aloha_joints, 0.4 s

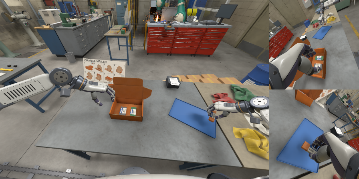R joints -11 64 18 81 98 -76 -70, 419 -553 900, 0 0 -100, 65 76 0, 23, tips 15 27 124, 21 65 125, 4 65 125, -13 64 121, -27 62 109. L joints 84 64 -83 119 113 -52 -21, 436 136 1071, -12 -19 -97, -34 93 -14, 50, tips 15 -14 124, 21 -80 126, 4 -79 125, -12 -80 121, -28 -82 110. Torso joints 745. Base. Head -2 45. Camera 132 -4 1459, 71 -3 -70, -4 -100 0
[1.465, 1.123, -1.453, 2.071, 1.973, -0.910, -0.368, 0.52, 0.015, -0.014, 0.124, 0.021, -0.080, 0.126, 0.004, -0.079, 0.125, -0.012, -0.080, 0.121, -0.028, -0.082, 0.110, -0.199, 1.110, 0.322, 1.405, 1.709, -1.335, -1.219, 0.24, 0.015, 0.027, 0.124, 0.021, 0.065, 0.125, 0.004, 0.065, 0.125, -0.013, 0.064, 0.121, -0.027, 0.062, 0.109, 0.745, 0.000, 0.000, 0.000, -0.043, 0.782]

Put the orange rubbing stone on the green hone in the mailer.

[1.468, 1.122, -1.452, 2.071, 1.974, -0.912, -0.366, 0.52, 0.015, -0.014, 0.125, 0.022, -0.080, 0.125, 0.004, -0.079, 0.125, -0.012, -0.080, 0.121, -0.028, -0.082, 0.110, -0.250, 1.105, 0.312, 1.694, 1.662, -1.287, -1.013, 0.08, 0.015, 0.044, 0.119, 0.021, 0.055, 0.122, 0.004, 0.059, 0.123, -0.013, 0.062, 0.121, -0.027, 0.062, 0.109, 0.744, 0.000, 0.000, 0.000, -0.043, 0.782]
